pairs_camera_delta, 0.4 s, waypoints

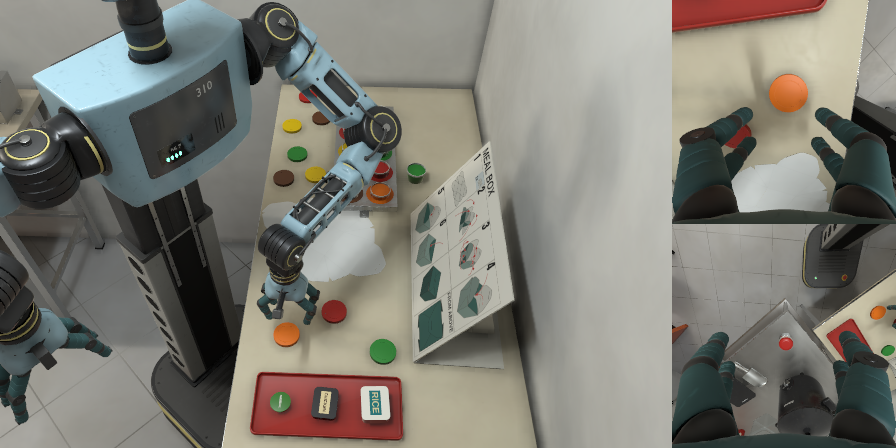R -394 211 817, 0 64 76, 66 -57 48, 112, tips 19 -66 131, 19 66 131, -19 66 131, -19 -66 131. L -99 183 1236, 0 64 77, -99 -12 10, 64, tips 19 40 131, 19 -40 131, -19 -40 131, -19 40 131. Base. Camera 1134, 0 -64 -76

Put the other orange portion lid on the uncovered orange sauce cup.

R: position x=+0 y=-1 z=+0 rotation rx=+0.0 ry=+0.0 rz=+0.0 | L: position x=-9 y=+35 z=+4 rotation rx=-0.4 ry=+0.3 rz=+0.4 grip=+1 thumb thumb_x=+0 thumb_y=+1 thumb_z=+0 index index_x=+0 index_y=+0 index_z=+0 middle middle_x=+0 middle_y=+0 middle_z=+0 ring ring_x=+0 ring_y=+0 ring_z=+0 | base forward=+0 left=+0 turn_left=+0.0
